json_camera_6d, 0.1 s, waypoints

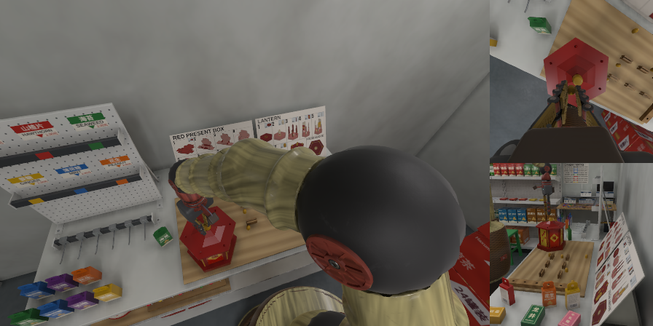R -140 212 720, 0 65 76, 67 -56 48, 15. Camera 945, 0 -66 -75
{"arm": {"position": [-0.140, 0.212, 0.720], "rotation": [-0.739, -0.510, 0.440, 0.673, -0.561, 0.482], "gripper": 0.015}}

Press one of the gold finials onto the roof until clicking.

{"arm": {"position": [-0.150, 0.277, 0.703], "rotation": [-0.740, -0.505, 0.445, 0.673, -0.550, 0.495], "gripper": 0.008}}
